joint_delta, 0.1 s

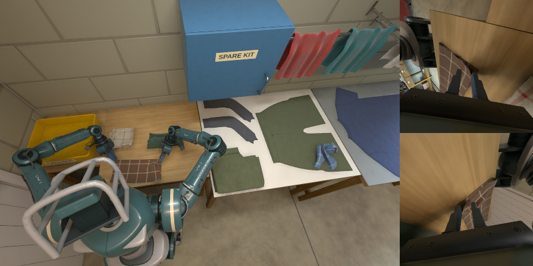R joints 103 40 -126 98 -35 65 -51, 368 -117 31, -48 48 -73, -83 0 55, 23. L joints 101 40 -121 91 136 -80 130, 385 167 35, -54 -30 -78, 82 -1 -57, 23. Torso joints 323. Base. Camera -53 -295 1080, 48 -6 -87, -9 -100 2

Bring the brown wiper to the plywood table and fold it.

R500495502466509526483500 L495490506460504477482500
